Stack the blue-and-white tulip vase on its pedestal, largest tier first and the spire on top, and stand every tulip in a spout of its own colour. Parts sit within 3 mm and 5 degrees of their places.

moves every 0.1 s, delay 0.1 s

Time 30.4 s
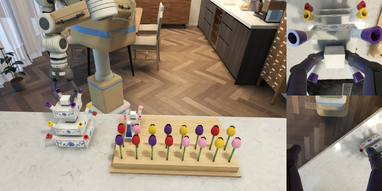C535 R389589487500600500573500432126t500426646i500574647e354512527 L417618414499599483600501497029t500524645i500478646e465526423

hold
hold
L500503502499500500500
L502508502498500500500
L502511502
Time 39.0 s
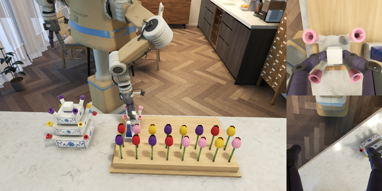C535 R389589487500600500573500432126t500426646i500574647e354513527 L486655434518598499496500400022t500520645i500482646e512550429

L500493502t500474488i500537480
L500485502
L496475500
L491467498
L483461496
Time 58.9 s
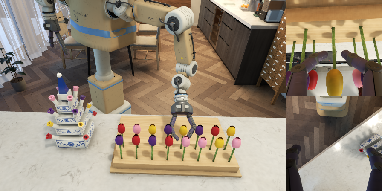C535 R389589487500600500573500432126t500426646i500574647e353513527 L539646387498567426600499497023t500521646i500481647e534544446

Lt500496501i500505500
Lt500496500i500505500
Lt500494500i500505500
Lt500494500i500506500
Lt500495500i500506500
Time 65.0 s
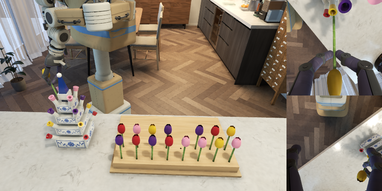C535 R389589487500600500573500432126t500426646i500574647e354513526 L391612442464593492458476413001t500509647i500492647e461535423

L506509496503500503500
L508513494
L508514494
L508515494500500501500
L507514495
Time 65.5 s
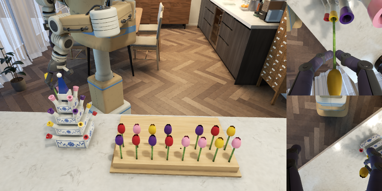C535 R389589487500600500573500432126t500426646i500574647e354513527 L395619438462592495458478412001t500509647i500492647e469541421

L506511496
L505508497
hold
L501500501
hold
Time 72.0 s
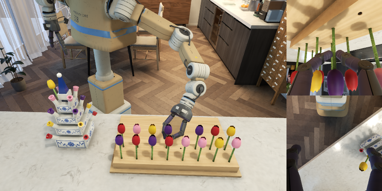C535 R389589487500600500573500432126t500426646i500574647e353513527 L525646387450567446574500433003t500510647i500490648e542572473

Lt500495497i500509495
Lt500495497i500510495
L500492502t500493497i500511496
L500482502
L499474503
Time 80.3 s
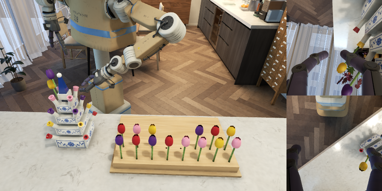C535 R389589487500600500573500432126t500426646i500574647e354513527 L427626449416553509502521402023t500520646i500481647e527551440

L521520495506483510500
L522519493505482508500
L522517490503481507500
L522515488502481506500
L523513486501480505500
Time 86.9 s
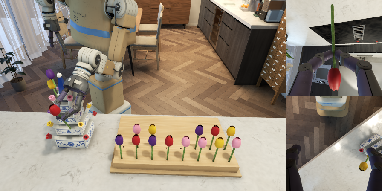C535 R388589487500600500573500432126t500426646i500574647e354513527 L424604373462562431591511459001t500508647i500491647e449605468

L464491498509518500500
L467495500508518500500
L467499501508518500500
L467503502508518500500
L470506502507518499500
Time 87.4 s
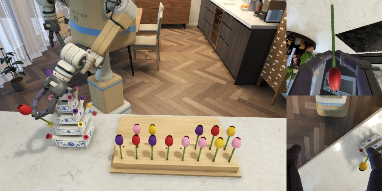C535 R389589487500600500573500432126t500426646i500574647e354513527 L405603373443570458573520434001t500508647i500491647e435590458

L472509503507518499500
L475512504507517500500
L476515504508518500500
L477517505507518500500
L479519505507517500500
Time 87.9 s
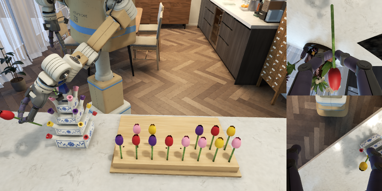C535 R389589487500600500573500432126t500426646i500574647e354513527 L391610374434575489548530417001t500508647i500491647e436579446

L481522506506515500500
L484524508505514499500
L489528511504511499500
L497529514503507500500e518475479
L504524514501504500500e509489491
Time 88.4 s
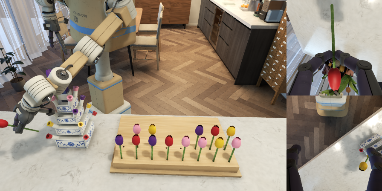C535 R389589487500600500573500432126t500426646i500574647e354513527 L382624378435575513526538411001t500508647i500491647e447566432

L507515512e501509504
L506506508e499514507
Le499507505
L502498505
hold
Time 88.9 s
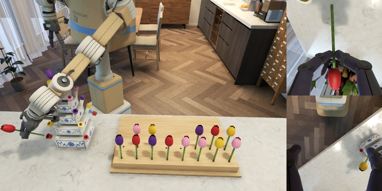C535 R389589487500600500573500432126t500426646i500574647e354513527 L383630380435575515524539411001t500508647i500491647e446570434

hold
hold
hold
L506501507500499502500
L511505511500498503500
L512510513
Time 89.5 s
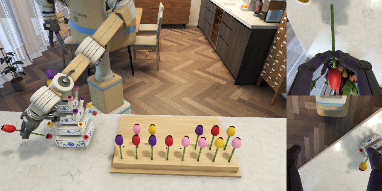C535 R389589487500600500573500432126t500426646i500574647e354513527 L385631381434574515524539411001t500508647i500491647e444576438

L511512513
L510512512
L510512512
L508509510
L506506508
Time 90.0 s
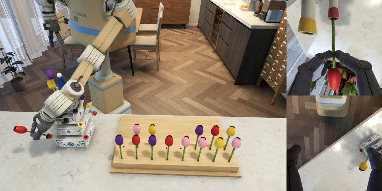C535 R389589487500600500573500432126t500426646i500574647e354513527 L390638386433573514525539411001t500508647i500491647e443584444

L503502506
hold
L501498503
hold
Lt500495498i500508497
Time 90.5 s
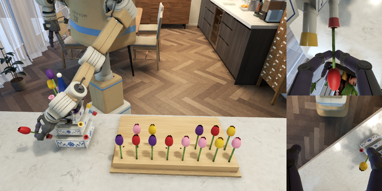C535 R389589487500600500573500432126t500426646i500574647e354513527 L391640387433573514524539411001t500508647i500490647e443585445

Lt500498499i500503499
Lt500501500i500499500
Lt500503500i500497500
Lt500505500i500495500
Lt500512499i500489499
Lt500510499i500492499
Lt500506499i500495499
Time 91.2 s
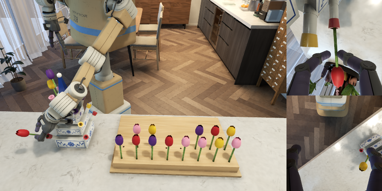C535 R389589487500600500573500432126t500426646i500574647e354513527 L391640387433573514524539411020t500519646i500482647e443585445

Lt500501500i500499500
hold
L501497502
L506491501
L512485499
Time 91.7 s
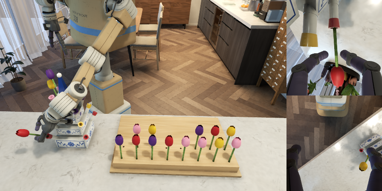C535 R389589487500600500573500432126t500426646i500574647e354513527 L392639387433573514525539411022t500520646i500481647e443585445

L515485496500499500500
L517488492499498501500
L524492485499494501500
L533493480498489501500
L540492481497485502500
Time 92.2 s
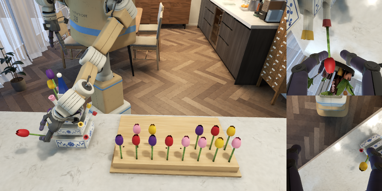C535 R389589487500600500573500432126t500426646i500574647e354513527 L403634379431572507532538413022t500520646i500481647e445585444

L542491485496483502500
L543489491496481502500
L542489496496481501500
L545488500496481501500
L548487503496481501500
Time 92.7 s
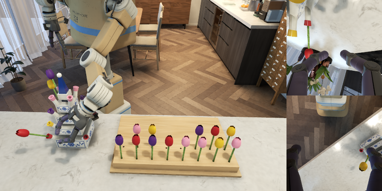C535 R389589487500600500573500432126t500426646i500574647e354513527 L426630373431569478558534426022t500520646i500481647e442589449

L550486507496481500500
L550486511496481499500
L553486514496481498500
L551486516496483498500
L552486519496483498500e497498501
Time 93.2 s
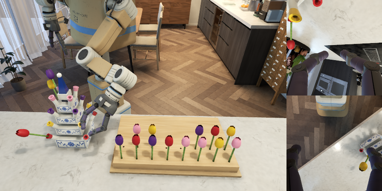C535 R389589487500600500573500432126t500426646i500574647e354513527 L453623378444568452580528447022t500520646i500481647e437587452

L552487521496484497500
L552490523496484496500
L551492524497485495500
L550495525497486495500
L551498526497486494500
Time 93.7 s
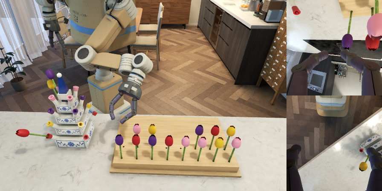C535 R389589487500600500573500432126t500426646i500574647e354513526 L481619389465567434593520470022t500520646i500481647e438585450

L550504525497487493500
L548510524498487492500
L544519518498488491500e512486479
L537528512499489491500e518469465
L524535500500492493500e517479474
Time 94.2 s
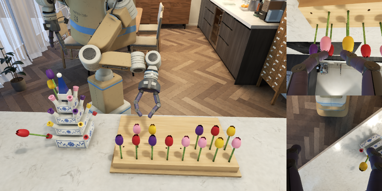C535 R389589487500600500573500432126t500426646i500574647e354513527 L505627399489567426599506491022t500520646i500481647e445578438

L513538489500494494500
L506533484500496496500
L502526483
L499518485e499533527
L498513487e501530526
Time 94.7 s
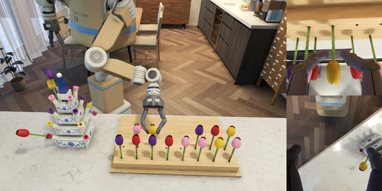C535 R389589487500600500573500432126t500426646i500574647e354513527 L509643391498567426600500497022t500520646i500481647e448586443

L498508492e501521519
hold
hold
hold
Lt500498500i500502500
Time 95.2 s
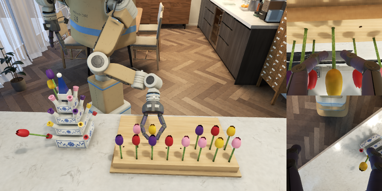C535 R389589487500600500573500432126t500426646i500574647e354513527 L509646388498567426600500497022t500520646i500481647e449591447

Lt500495500i500505500
Lt500495500i500505500
Lt500495500i500505500
Lt500495500i500505500
Lt500495500i500505500
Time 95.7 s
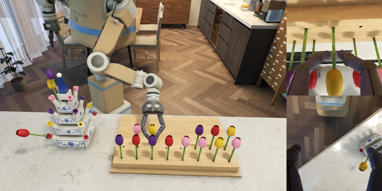C535 R389589487500600500573500432126t500426646i500574647e354513527 L509646388498567426600500497010t500513646i500487647e449591447

Lt500495500i500505500
Lt500495500i500505500
Lt500499499i500502499
Lt500497498i500507497
Lt500495497i500509495
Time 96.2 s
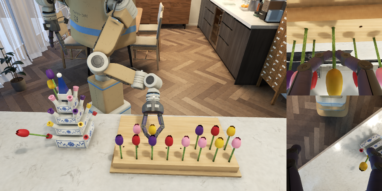C535 R389589487500600500573500432126t500426646i500574647e354513527 L509646388498567426600500497003t500510646i500490647e449591447

L500491502
L500481502i500508497
L500472502t500494498i500507498
L500467502
L499459501
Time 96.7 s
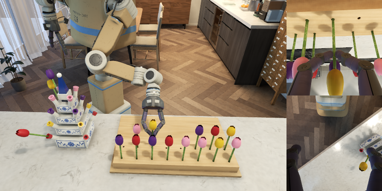C535 R389589487500600500573500432126t500426646i500574647e354513527 L509636388498567426600500497002t500509646i500491646e447588445

L498452500e497494497
L495447497
L491447494
L482448491498501500500
L474453489496502500500
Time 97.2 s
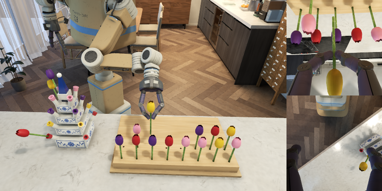C535 R389589487500600500573500432126t500426646i500574647e354513527 L504611385498567426600500497002t500509646i500491647e445586445

L465461487494504500500
L458468486493506501500
L452475486493508501500
L451481488494509500500
L448486489495510499500
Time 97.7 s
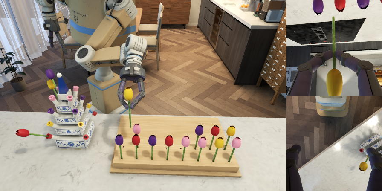C535 R389589487500600500573500432126t500426646i500574647e354513527 L482596377490560420599499487002t500509646i500491647e436586452

L447490490497512500500
L446494491499513500500
L445496491501514499500
L445498493503514498500
L445499494504515498500
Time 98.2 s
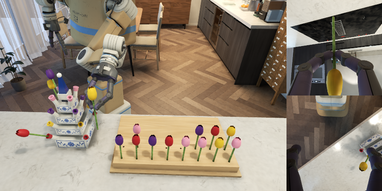C535 R389589487500600500573500432126t500426646i500574647e354513526 L454593372474560424594497466001t500509646i500491647e437592458

L446500496506516498500
L447501497507517498500
L449501499508518497500
L453502500509517497500
L456502501510517497500
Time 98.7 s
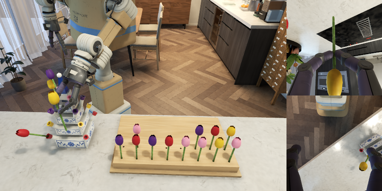C535 R389589487500600500573500432126t500426646i500574647e354513527 L426595370458571443580499440001t500509646i500491647e437588454

L459501502510517497500
L463501504510516496500
L465501505510516496500
L467501505510515496500
L469501506511516496500
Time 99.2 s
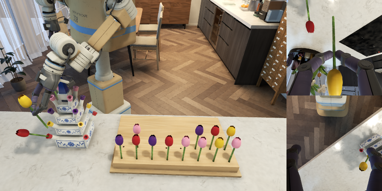C535 R389589487500600500573500432126t500426646i500574647e354513527 L406597371451582471559507420001t500509646i500491647e437578445

L472502507511515496500
L474502508510515497500
L475503510510515497500
L476503512511515496500
L479507515511515496500
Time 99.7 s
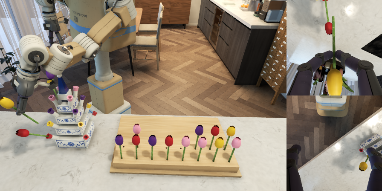C535 R389589487500600500573500432126t500426646i500574647e354513527 L392600375454589502536521409001t500509646i500491647e442563433

L482510518510514497500
L490516521508511497500
L501522522505507497500e500498499
L505522521503505498500e498519505
L507517516e499523505
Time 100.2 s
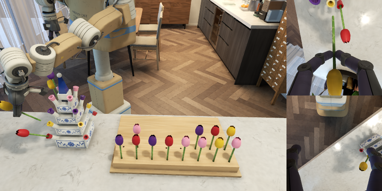C535 R389589487500600500573500432126t500426646i500574647e354513527 L388610384461589522522532408001t500509646i500491647e445555430

L506510511e501515503
L505504507e502506500
hold
hold
hold
hold
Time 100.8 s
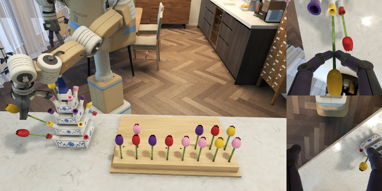C535 R389589487500600500573500432126t500426646i500574647e354513527 L389613386461589522521532408001t500509646i500491647e445559430

L505501508500499503500
L509506511500498504500
L511512512500498503500
L510514512
L509515512
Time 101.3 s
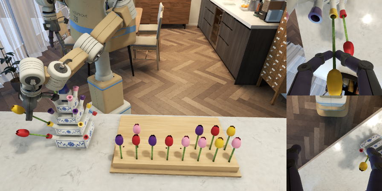C535 R389589487500600500573500432126t500426646i500574647e354513527 L392617388457588521522533408001t500509646i500491647e445569434

L508514512
L507510510
L506507508
L504503506
hold
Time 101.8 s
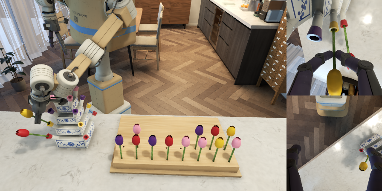C535 R389589487500600500573500432126t500426646i500574647e354513527 L395624391457588521522533408001t500509646i500491647e445574436

hold
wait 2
L501497504
L501497505
hold
hold
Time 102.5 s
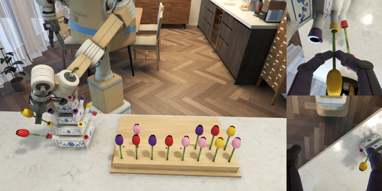C535 R389589487500600500573500432126t500426646i500574647e354513527 L395623392457588521521533408001t500509646i500491647e444574437

hold
Lt500498499i500504499
Lt500499500i500501500
Lt500502500i500498500
Lt500504500i500496500
Lt500510500i500490500
Li500491500
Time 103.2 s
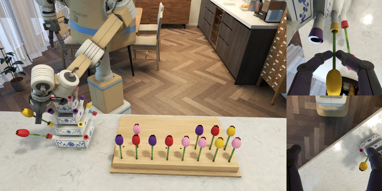C535 R389589487500600500573500432126t500426646i500574647e354513527 L395623392457588522522533408007t500512646i500488647e445574437

Li500494500
Lt500502500
hold
hold
L503493502
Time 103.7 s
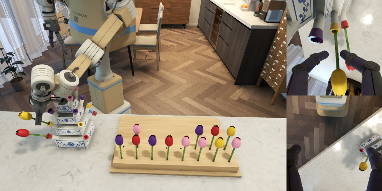C535 R389589487500600500573500432126t500426646i500574647e354513527 L395623392457588522522533408022t500520646i500481647e445574437

L507485500
L511478496499500501500
L514476491498498501500
L517479482495495502500
L518488473492490503500
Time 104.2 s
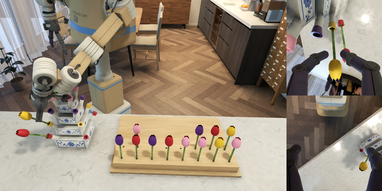C535 R389589487500600500573500432126t500426646i500574647e354513527 L401615386455588517524530408022t500520646i500481647e445570435

L518496470490487504500
L517500473489485504500
L517501477487485505500
L515501482487485505500
L515502484488485505500
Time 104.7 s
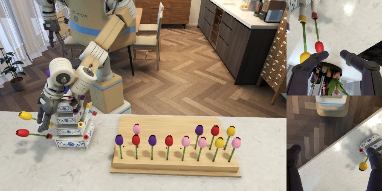C535 R389589487500600500573500432126t500426646i500574647e354513527 L410615371448584487546515412022t500520646i500481647e449578437

L515502485488485505500
L518501486488485505500
L520500486487485505500
L522499487487485505500
L523499488487485505500
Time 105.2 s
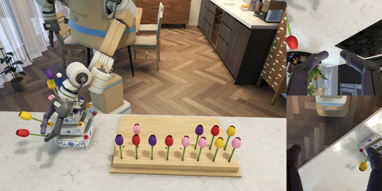C535 R389589487500600500573500432126t500426646i500574647e354513527 L419616361449574456567502426022t500520646i500481647e455592445

L524498490488485505500e523527522
L527497492488485505500e523526523
L530496494487485505500e525524524
L532496496487485505500
L536494498487485506500
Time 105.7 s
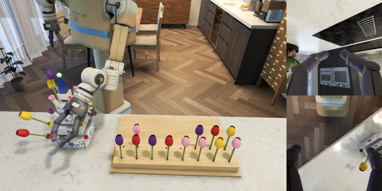C535 R389589487500600500573500432126t500426646i500574647e354513527 L434615355459557429584495447022t500520646i500481647e467605457

L539494502487485506500
L542493505487485505500
L544493509487485505500e513513532
L547494513487485505500e509511534
L550495517488486504500e508509534
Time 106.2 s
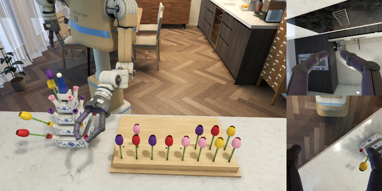C535 R389589487500600500573500432126t500426646i500574647e354513527 L456612357475536410596494472022t500520646i500481647e476613474

L553496520488487504500e509508534
L552498522489488504500e510505533
L551501525491490504500e512503532
L550504527492492503500e513501531
L549508528493493503500
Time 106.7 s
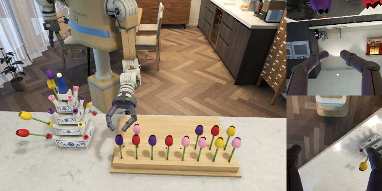C535 R389589487500600500573500432126t500426646i500574647e354513527 L483612368492518402600498491022t500520646i500481647e483616492

L549511529493495502500
L547516529495496502500
L544520528496498501500
L542526527
L540530525498500500500
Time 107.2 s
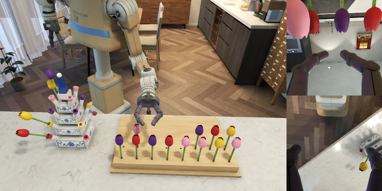C535 R389589487500600500573500432126t500426646i500574647e354513527 L508622383497510401600500497022t500520646i500481647e493613507

L536535520
L532541513
L526541502
L518536488
L509526478
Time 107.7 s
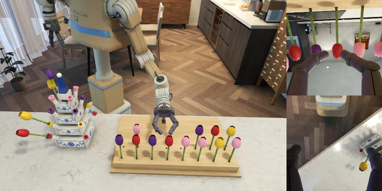C535 R389589487500600500573500432126t500426646i500574647e354513527 L523642386497508400600500497022t500520646i500481647e502611502

L503514474501500500500
L500505476
L499501480
L499499488
hold
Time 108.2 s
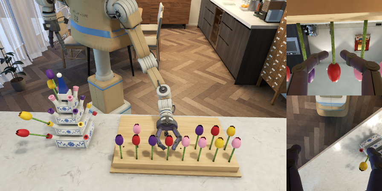C535 R389589487500600500573500432126t500426646i500574647e354513527 L524647374497509400600500497022t500520646i500481647e505611489

L500498500
hold
hold
Lt500494500i500506500
hold
Lt500494500
